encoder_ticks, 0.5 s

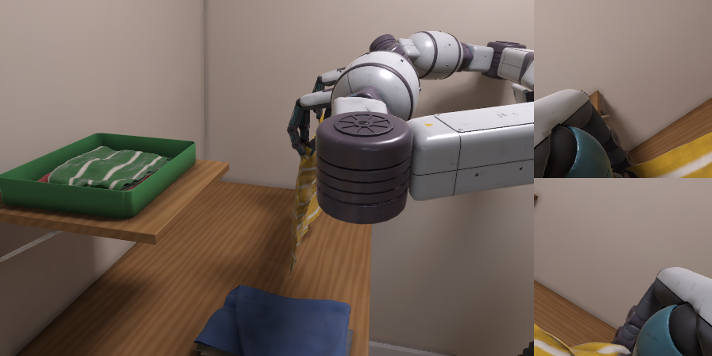R joints 128 90 -109 129 54 -54 51, 610 -424 391, 26 0 -97, 97 -1 26, 0, tips 20 45 154, 30 64 155, 6 64 155. L joints 97 28 -79 129 35 -103 87, 604 -48 386, 26 1 -97, -97 1 -26, 0, tips 21 -47 154, 31 -62 155, 6 -61 154. Torso joints 526. Base. Camera 468 974 669, 20 -92 -33, -97 -23 4
3503,3072,806,3511,2658,1433,2634,0,20,45,154,30,64,155,6,64,155,3153,2371,1148,3512,2445,871,3040,0,21,-47,154,31,-62,155,6,-61,154,526,0,0,2048

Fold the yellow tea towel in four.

3489,3089,800,3525,2644,1437,2643,0,22,56,151,29,55,152,6,61,154,3144,2370,1134,3514,2442,872,3047,0,23,-65,148,29,-51,151,6,-58,152,526,0,0,2048
